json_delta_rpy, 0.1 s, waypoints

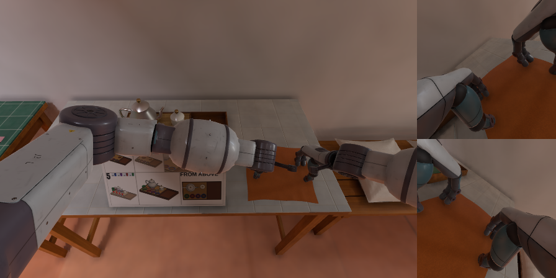R 580 -379 29, 0 -1 -100, 100 5 0, 51, tips 21 22 153, 30 94 154, 6 93 155. L 592 -194 32, 0 0 -100, -98 19 0, 51, tips 21 -22 153, 30 -93 154, 5 -94 155. Base. Head 0 49. Camera 134 0 724, 66 0 -75, 0 -100 0

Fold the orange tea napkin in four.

{"right": {"position": {"x": 0.0, "y": 0.0, "z": -14.0}, "rotation": {"roll": -0.1, "pitch": -0.1, "yaw": 0.5}, "thumb": {"thumb_x": 0.1, "thumb_y": -0.2, "thumb_z": 0.0}, "index": {"index_x": 0.0, "index_y": -0.4, "index_z": 0.0}, "middle": {"middle_x": 0.0, "middle_y": -0.2, "middle_z": -0.1}}, "left": {"position": {"x": 0.0, "y": 0.0, "z": -14.0}, "rotation": {"roll": 0.0, "pitch": 0.0, "yaw": 0.5}, "thumb": {"thumb_x": 0.1, "thumb_y": -0.6, "thumb_z": 0.0}, "index": {"index_x": 0.0, "index_y": 0.3, "index_z": 0.0}, "middle": {"middle_x": 0.0, "middle_y": 0.3, "middle_z": 0.0}}, "base": {"forward": 0.0, "left": -0.4, "turn_left": 0.0}, "head": {"pan": 0.0, "tilt": -0.5}}
